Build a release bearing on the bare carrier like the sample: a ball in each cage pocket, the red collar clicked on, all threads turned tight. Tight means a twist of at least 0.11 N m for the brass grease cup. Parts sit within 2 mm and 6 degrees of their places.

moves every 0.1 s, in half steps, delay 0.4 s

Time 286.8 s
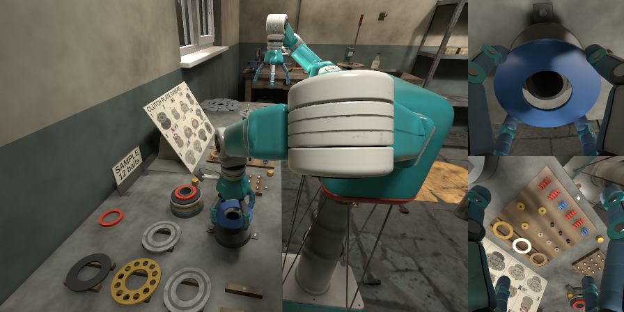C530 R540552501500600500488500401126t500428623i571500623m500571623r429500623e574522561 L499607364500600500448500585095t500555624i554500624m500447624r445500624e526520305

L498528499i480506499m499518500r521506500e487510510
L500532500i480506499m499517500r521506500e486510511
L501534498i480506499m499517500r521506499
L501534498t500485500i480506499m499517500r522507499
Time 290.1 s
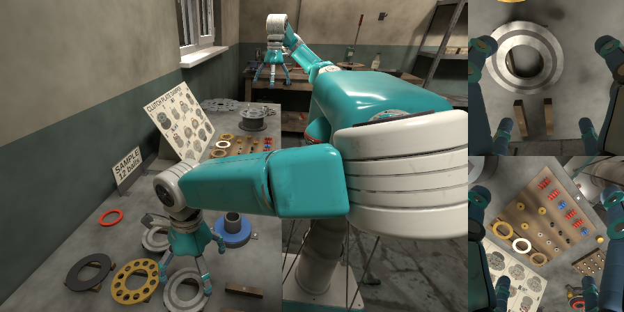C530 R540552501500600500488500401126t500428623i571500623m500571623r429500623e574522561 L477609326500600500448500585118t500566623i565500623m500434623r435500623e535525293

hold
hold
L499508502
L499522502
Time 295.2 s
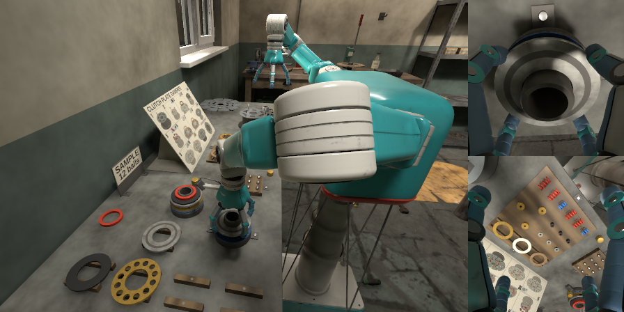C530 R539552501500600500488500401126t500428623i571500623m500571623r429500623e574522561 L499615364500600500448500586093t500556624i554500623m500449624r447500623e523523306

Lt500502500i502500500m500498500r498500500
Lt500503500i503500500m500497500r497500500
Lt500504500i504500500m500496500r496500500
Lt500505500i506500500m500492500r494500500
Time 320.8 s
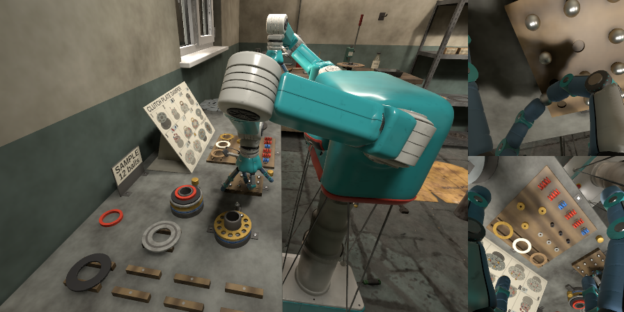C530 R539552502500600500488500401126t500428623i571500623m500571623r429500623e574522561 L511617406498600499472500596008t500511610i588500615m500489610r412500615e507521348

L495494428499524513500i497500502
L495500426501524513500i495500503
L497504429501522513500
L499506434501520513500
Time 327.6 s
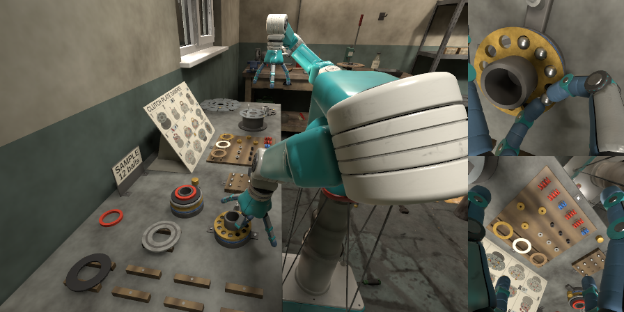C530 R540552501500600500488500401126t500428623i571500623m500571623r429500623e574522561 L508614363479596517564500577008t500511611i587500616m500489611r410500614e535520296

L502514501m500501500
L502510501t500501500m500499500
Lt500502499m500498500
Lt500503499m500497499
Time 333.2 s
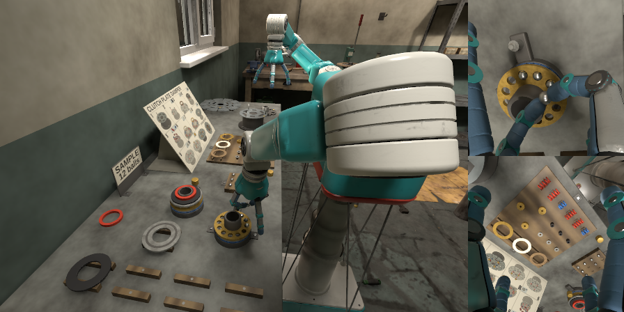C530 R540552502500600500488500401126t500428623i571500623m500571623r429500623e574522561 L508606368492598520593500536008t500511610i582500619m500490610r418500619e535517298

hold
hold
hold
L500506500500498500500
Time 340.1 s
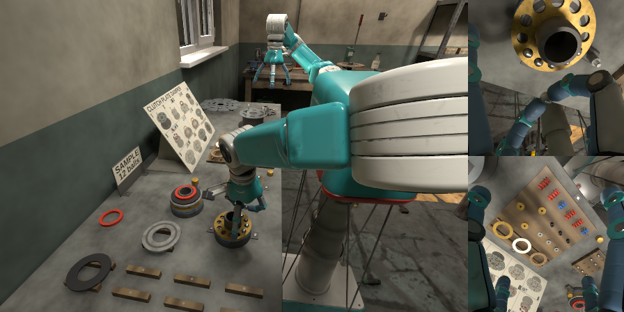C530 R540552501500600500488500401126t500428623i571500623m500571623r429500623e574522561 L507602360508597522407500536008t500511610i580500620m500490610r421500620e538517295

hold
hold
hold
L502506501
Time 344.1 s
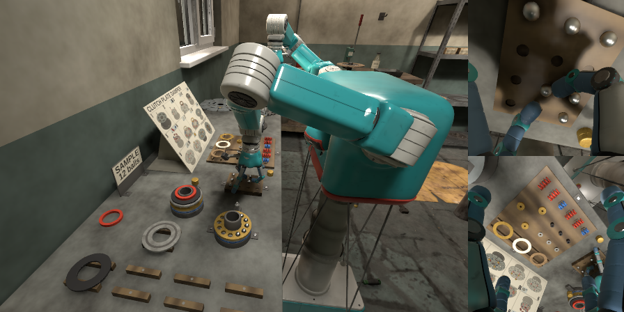C530 R540552502500600500488500401126t500428623i571500623m500571623r429500623e574522561 L514620418500600500420500560020t500517611i594500610m500484611r407500612e508520362

Lt500496501
Lt500501500m500501500
Lt500499498i501500499m500504497r498500498
L503496499i498500501m500505496r501500501
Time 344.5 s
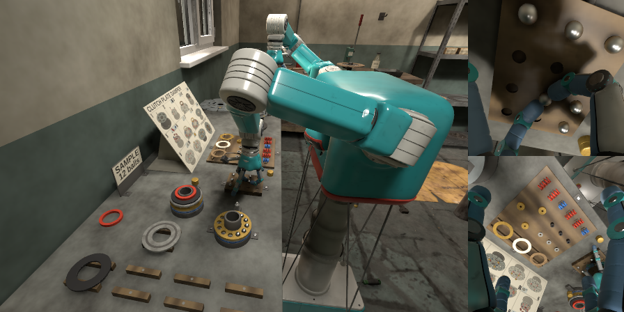C530 R540552502500600500488500401126t500428623i571500623m500571623r429500623e574522561 L513623418500600500420500560011t500512610i594500611m500488611r407500611e507522363

L501488498t500497498i496500503m500505497r503500502
L498476495i496500503r503500503
L496468485m500504498r503500502
L487466466503502499500i499500500r505500503
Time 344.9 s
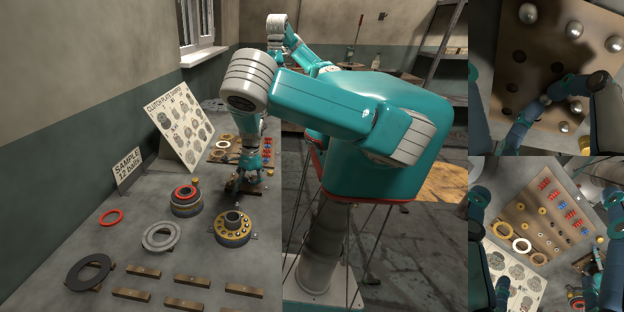C530 R540552502500600500488500401126t500428623i571500623m500571623r429500623e574522561 L513623418500600500420500560009t500511610i594500611m500489611r407500612e507522363

L478466446506502496500r505500503
L472472435507500494500r505500503e509486414
L471476432507500494500r505500503e514490419
L473478433506502496500
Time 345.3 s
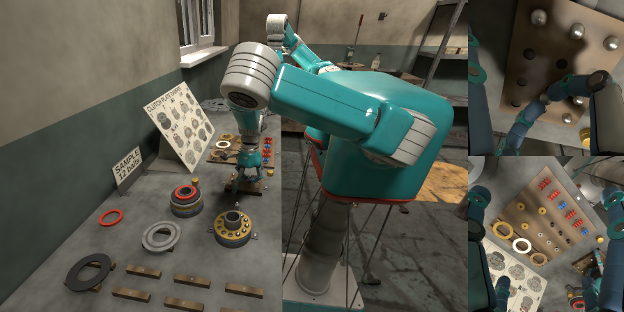C530 R540552502500600500488500401126t500428623i571500623m500571623r429500623e574522561 L513619416500600500420500560008t500511610i586500617m500489610r411500614e508519360

L471478432506502496500r504500502
L471480432504502495500
L469482432504502495500
L470486430507500494500
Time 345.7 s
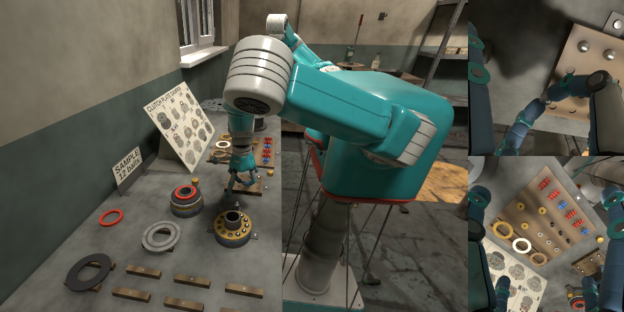C530 R539552502500600500488500401126t500428623i571500623m500571623r429500623e574522561 L506612402503600505421500561008t500511610i583500619m500489610r417500618e509516343

L470490430507500494500
L470494430506502496500
L470496430506502496500
L470498430506502496500
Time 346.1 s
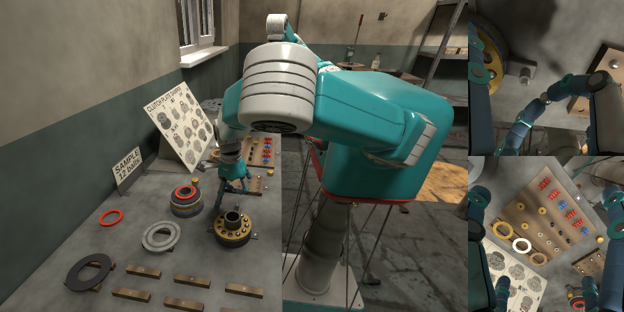C530 R539552502500600500488500401126t500428623i571500623m500571623r429500623e574522561 L500609389506599509421500562008t500511610i583500619m500489610r420500620e514517326

L470498430504502495500
L476502430504500495500e524512465
L490506432506500496500e526510466
L522512451506502496500
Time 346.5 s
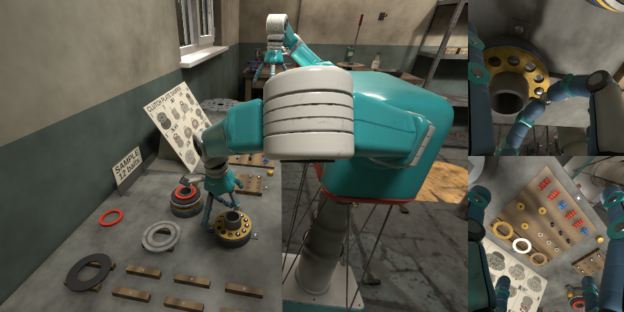C530 R540552502500600500488500401126t500428623i571500623m500571623r429500623e574522561 L493608374510598514422499562008t500511610i583500619m500489610r421500620e520521312

L548520471506502496500
L550524487
L536520494503500497500
L519512497
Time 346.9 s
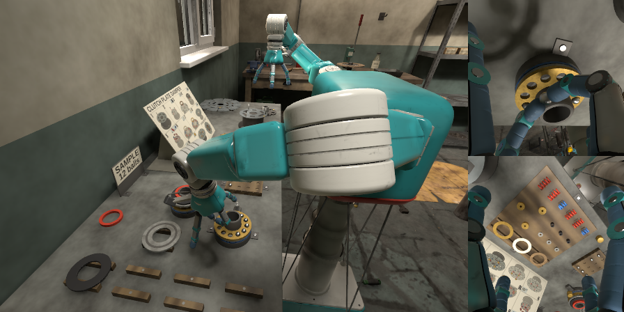C530 R539552502500600500488500401126t500428623i571500623m500571623r429500623e574522561 L488609358514597518422499563008t500511610i583500619m500489610r421500620e526524303

L507502499
hold
hold
L502506501
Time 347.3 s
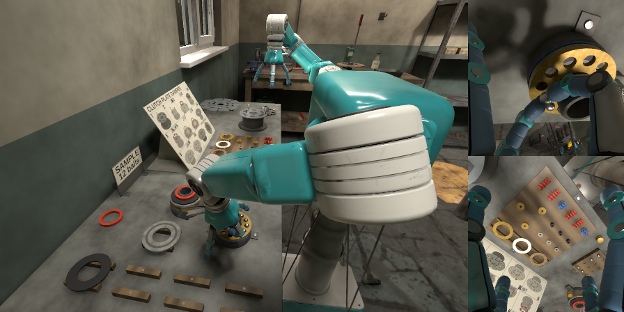C530 R540552502500600500488500401126t500428623i571500623m500571623r429500623e574522561 L496614355517596521423499563008t500511610i583500619m500489610r421500620e530526298

L503514503t500498499i503500498m500503499
L504514502t500499500i501500499m500501500
L502508501t500501500i501500500m500499500
L502504501t500502500m500498500
Lt500503499m500498499
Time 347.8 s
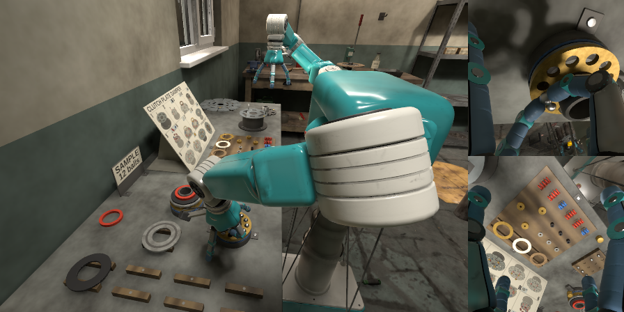C530 R540552502500600500488500401126t500428623i571500623m500571623r429500623e574522561 L497614355517596521423499564008t500511610i583500619m500489610r421500620e530526297

hold
L501494498t500502500i507500495m500498500r492500495
L501476498498500499500t500501501i509500494r489500493
L501454503i510500492m500498501r489500493
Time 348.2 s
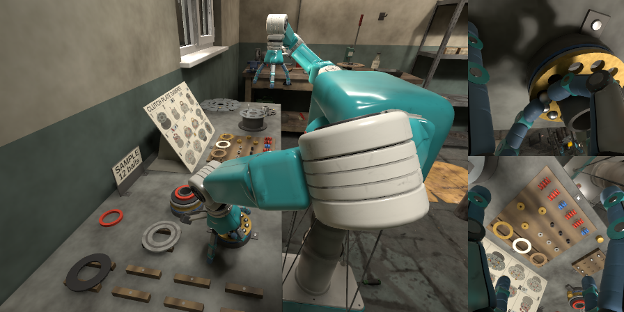C530 R540552501500600500488500401126t500428623i571500623m500571623r429500623e574522561 L497618355517596521423500564011t500512611i582500619m500488611r421500620e529527298

L501436522497502503500r492500494
L501432546493502506500t500502500m500498500r493500495e494458524
L501454577490502507500i502500498m500498500r495500496e466466548
L500480598490502507500e445476570
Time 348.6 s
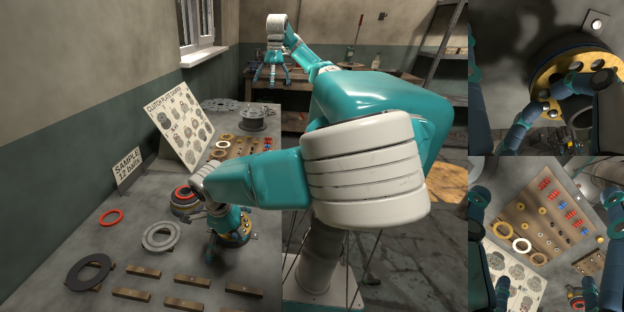C530 R539552501500600500488500401126t500428623i571500623m500571623r429500623e574522561 L497616355517596521423500564015t500515610i588500616m500486610r415500617e530527298

L499494607492502509500r499500499
L500498609492502509500i504500497r497500497
L502500610492502508500r497500497
L500504609492502508500r497500497
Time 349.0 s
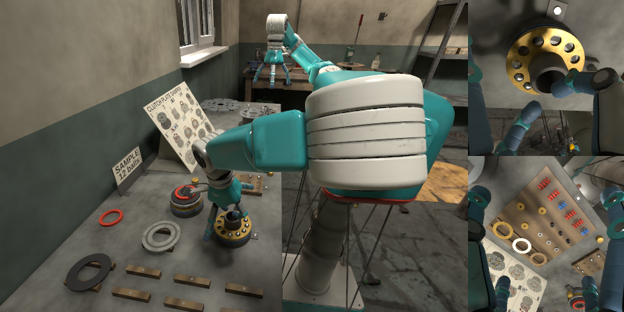C530 R540552501500600500488500401126t500428623i571500623m500571623r429500623e574522561 L497604364514598516423500564019t500516611i590500614m500484611r405500609e528520303

L500518605490502507500i503500497r497500497e458498615
L501530601492502508500i503500497
L501540597492502508500i503500497
L500544590492502508500
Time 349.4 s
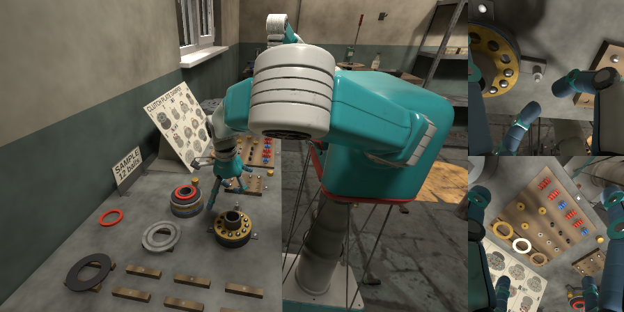C530 R540552502500600500488500401126t500428623i571500623m500571623r429500623e574522561 L498604388509599510425500566020t500517611i591500613m500483611r406500610e515516323

L501540566495500507500i503500497
L503530543498500505500
L502516521
hold
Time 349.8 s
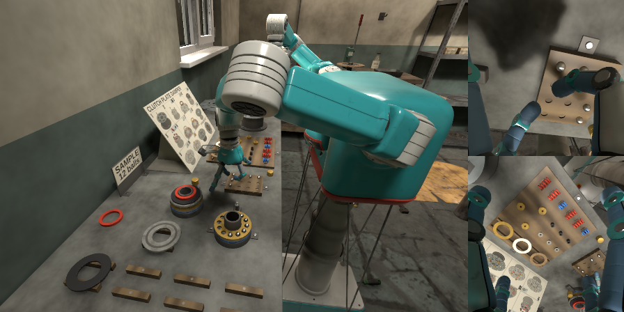C530 R540552502500600500488500401126t500428623i571500623m500571623r429500623e574522561 L498610410503600503426501567020t500517611i592500612m500483611r406500610e508518348

hold
hold
hold
L501506498
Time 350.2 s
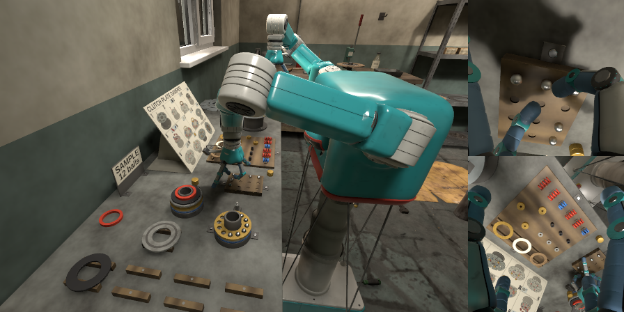C530 R540552502500600500488500401126t500428623i571500623m500571623r429500623e574522561 L498617421500600500426500567020t500517611i592500612m500483611r406500610e506523361

L501516498
L500520500498500499500
L502518501t500496500i505500496m500504500r498500498
L503512499m500505500
L501506498t500496500
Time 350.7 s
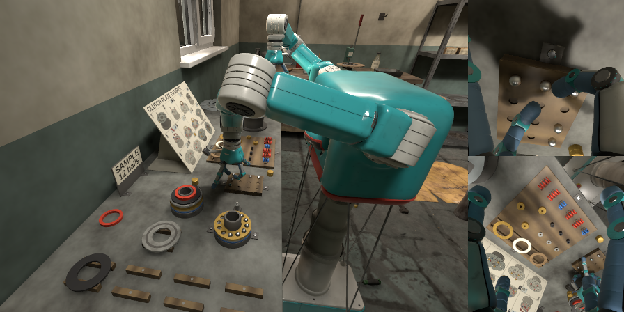C530 R540552502500600500488500401126t500428623i571500623m500571623r429500623e574522561 L498618421500600500426500567020t500517611i592500612m500483611r406500610e506524361

Lt500496500m500505500
Lt500496501m500505501
Lt500501500m500501500
Lt500500499i499500500m500503498r498500498
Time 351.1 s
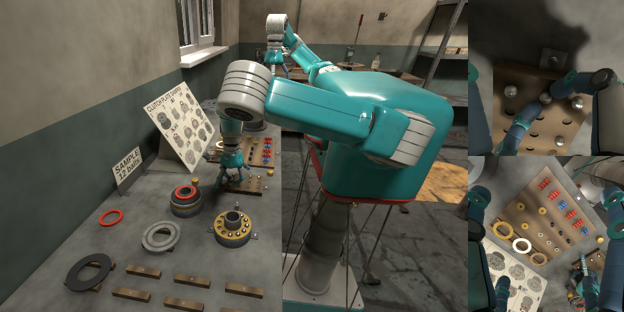C530 R539552502500600500488500401126t500428623i571500623m500571623r429500623e574522561 L498622421500600499426501567017t500515611i593500611m500485611r406500611e505527362

L503496499t500498497i496500503m500504496r501500501
L502488501i495500505r503500503
L502474501i496500503m500504497r504500503
L500458500502502501500t500497499i497500502m500504498r504500503
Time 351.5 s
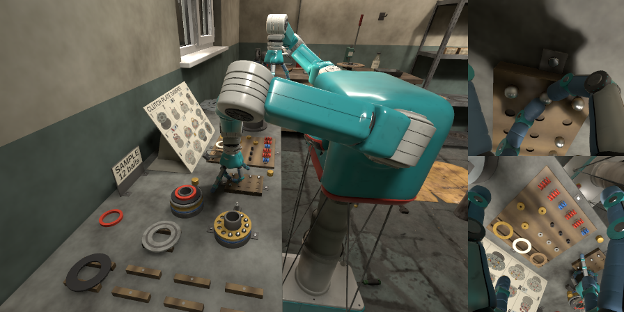C530 R540552502500600500488500401126t500428623i571500623m500571623r429500623e574522561 L498622421500600499426500567009t500511611i596500609m500489612r406500611e505527362

L501440498503508497500i497500502r504500503
L501430494504512495500i495500503r504500503
L496434474505512493500i495500503
L495448452505512493500i496500503r501500501e510476437
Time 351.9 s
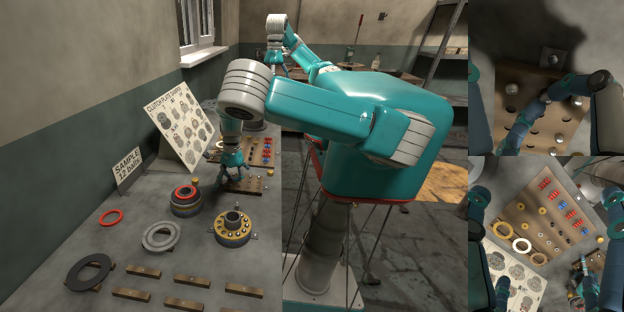C530 R539552502500600500488500401126t500428623i571500623m500571623r429500623e574522561 L498620421500600499426501567008t500512610i590500614m500490610r410500614e506525362

L491470435507514494500i496500502e511486426
L490488423505514493500
L492498420505512493500i499500500
L489500421505512493500i498500501
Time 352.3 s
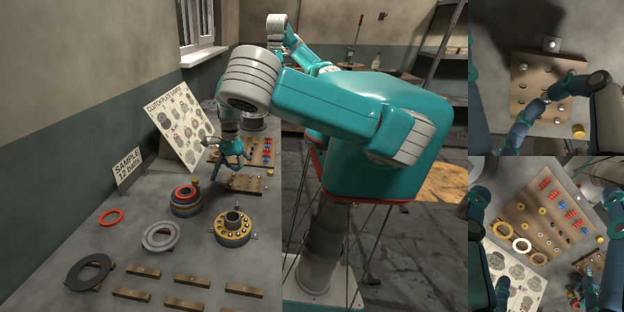C530 R540552502500600500488500401126t500428623i571500623m500571623r429500623e574522561 L497607418503600502431501572008t500511610i585500617m500490610r414500617e507519354

L489498421505514493500
L491496422503514493500
L492498420502514495500
L489498421502514495500
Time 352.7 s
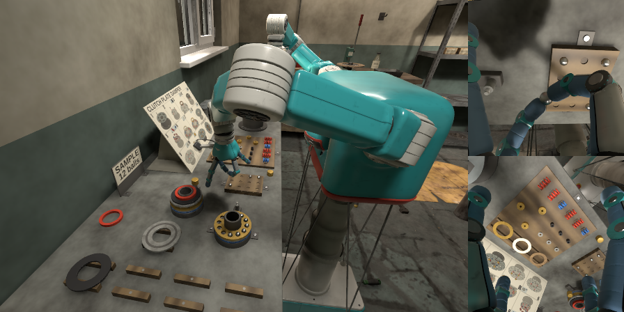C530 R540552502500600500488500401126t500428623i571500623m500571623r429500623e574522561 L495603405508600506437500578008t500511610i581500619m500490610r414500617e510518337

L489498421503512493500
L489498421505512493500e528508451
L491500422505514493500
L494504423503514493500
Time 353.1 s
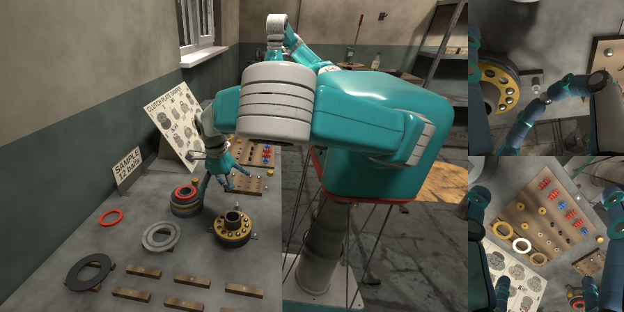C530 R540552501500600500488500401126t500428623i571500623m500571623r429500623e574522561 L493603388513599508446501584008t500511610i579500620m500490610r414500617e514521321

L506522437503514493500
L517540451502512495500
L517544470502510496500
L514536484502506496500
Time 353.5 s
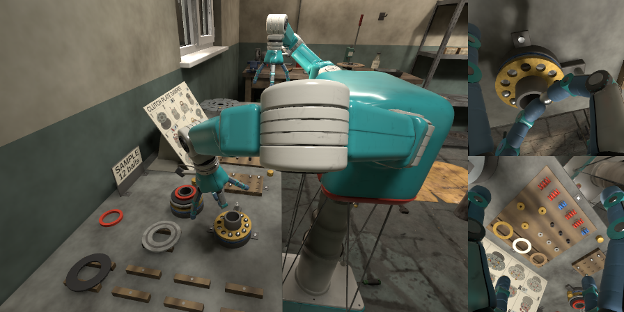C530 R540552502500600500488500401126t500428623i571500623m500571623r429500623e574522561 L489604369520598510455500590008t500511610i579500620m500490610r414500617e520523310

L509520495
L504506500500502500500
L502498501
hold
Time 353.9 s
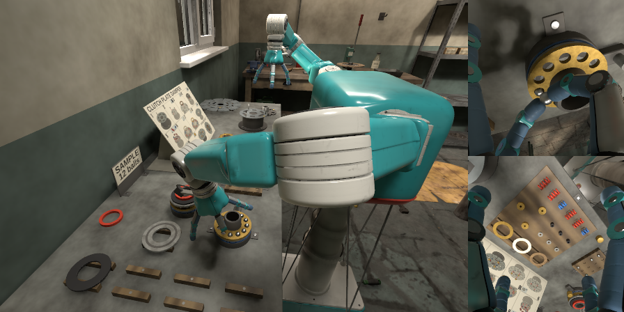C530 R540552501500600500488500401126t500428623i571500623m500571623r429500623e574522561 L491611358525596510464500593008t500511610i579500620m500490610r414500617e523528304

hold
L502506501
L504514502m500503499
L504514500t500499500m500501500
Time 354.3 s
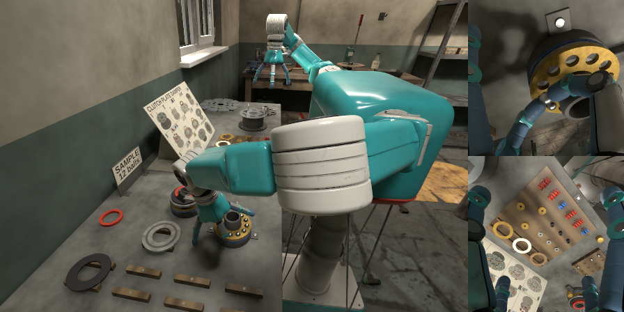C530 R540552501500600500488500401126t500428623i571500623m500571623r429500623e574522561 L492614357526596509465500594008t500511610i579500620m500490610r414500617e523530304

L503510499t500501500m500499500
Lt500502500m500498499
L502500501t500503499m500497499
Lt500502500
L502494501i508500495r495500496
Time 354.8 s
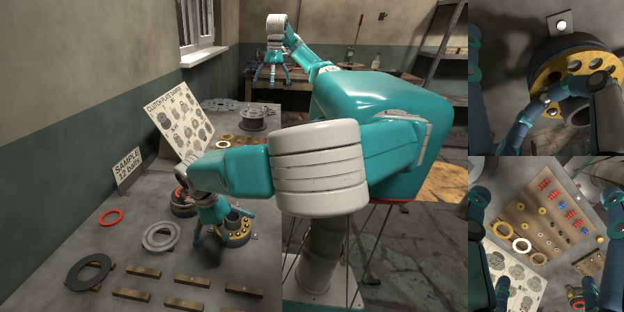C530 R539552502500600500488500401126t500428623i571500623m500571623r429500623e574522561 L493617357526596509465500594009t500511611i579500620m500489611r414500617e522531304

L500478500t500501501i511500493m500498501r493500494
L501458503i512500492
L502440516498502504500i509500493e509462504
L504432535497504507500t500502500i507500495m500498500r496500497e502458514
